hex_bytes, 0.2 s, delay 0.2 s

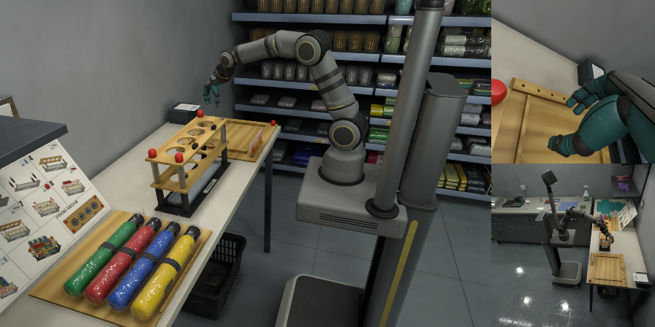R -138 447 1233, -1 100 -2, -67 1 74, 40, tips 12 13 105, 18 66 106, 3 66 105. Base. Camera 1524, -1 51 86, 100 2 0

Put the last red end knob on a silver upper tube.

5508338C28008008007F3800800800800800800800800800800800800
